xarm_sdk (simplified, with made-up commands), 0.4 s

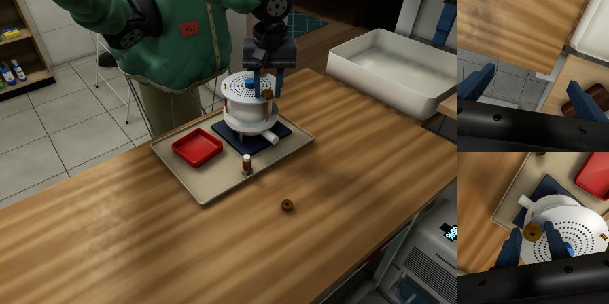R 623 -164 167, 0 0 -100, -72 -69 0, 36. L 885 56 322, 0 0 -100, 0 100 0, 110. Camera 1071 -658 604, -56 46 -69, 67 75 -5
right.set_servo_cartesian([623.2, -164.4, 166.9, 180.0, 0.3, -46.5])
right.set_gripper_position(276)
left.set_servo_cartesian([885.3, 55.6, 322.4, 179.9, -0.1, -180.0])
left.set_gripper_position(850)

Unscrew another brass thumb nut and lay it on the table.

right.set_servo_cartesian([624.1, -164.8, 166.1, 180.0, 0.4, -46.5])
right.set_gripper_position(99)
left.set_servo_cartesian([885.8, 54.9, 322.1, 179.8, -0.1, -180.0])
